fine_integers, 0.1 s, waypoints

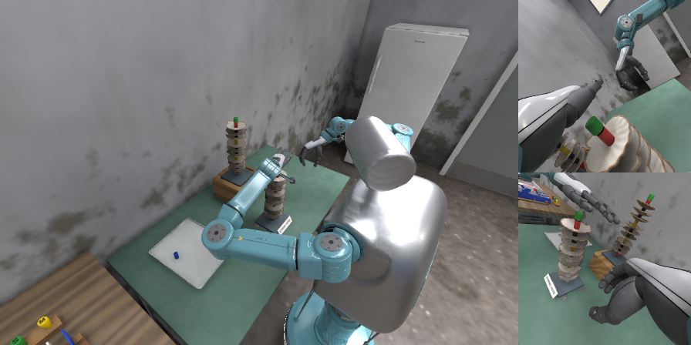R 431 -253 267, -17 25 -95, 83 55 0, 37, tips 15 21 124, 24 73 125, 6 73 125. L 468 -57 305, 16 -40 -90, -46 78 -43, 29, tips 56 -104 74, 26 -143 97, 4 -153 102. Base. Camera 5 625 930, 51 -60 -61, -74 -67 4
43117,-25350,26654,-13499,-25227,-2117,3748,1530,2066,12449,2350,7289,12547,638,7339,12518,46844,-5717,30534,-7688,29079,-6820,2932,5576,-10389,7416,2627,-14335,9677,404,-15306,10199,0,0,0

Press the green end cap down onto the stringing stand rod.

43155,-25251,26621,-13435,-25232,-2074,3791,1519,2075,12452,2349,7311,12550,636,7381,12540,46806,-6048,27695,-7540,28763,-7299,2957,5591,-10398,7469,2635,-14347,9663,413,-15255,10225,-2,-20,-2
